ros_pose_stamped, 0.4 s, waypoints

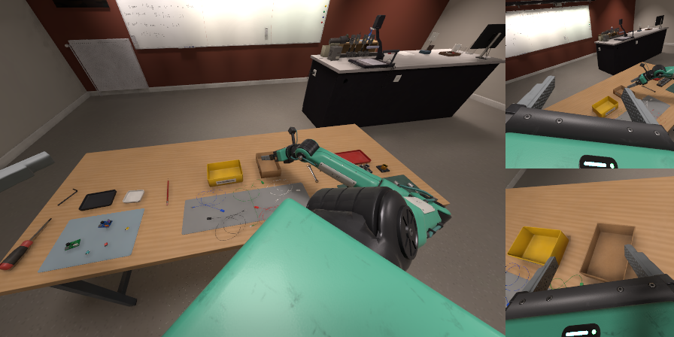R 452 -604 152, 79 -10 -60, -22 -97 -13, 110. L 532 27 531, 34 -94 -7, -90 -30 -31, 110. Camera 108 -63 688, 47 -53 -71, -75 -66 0
right_pose: {position: {x: 0.4524, y: -0.6042, z: 0.1519}, orientation: {x: -0.885, y: 0.130, z: -0.446, w: 0.009}}
right_gripper: {position: 0.1100}
left_pose: {position: {x: 0.5324, y: 0.0272, z: 0.5309}, orientation: {x: 0.525, y: -0.511, z: 0.612, w: 0.300}}
left_gripper: {position: 0.1100}

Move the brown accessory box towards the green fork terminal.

right_pose: {position: {x: 0.4440, y: -0.6341, z: 0.1283}, orientation: {x: -0.912, y: 0.231, z: -0.335, w: -0.043}}
left_pose: {position: {x: 0.5324, y: 0.0273, z: 0.5311}, orientation: {x: 0.524, y: -0.510, z: 0.612, w: 0.300}}
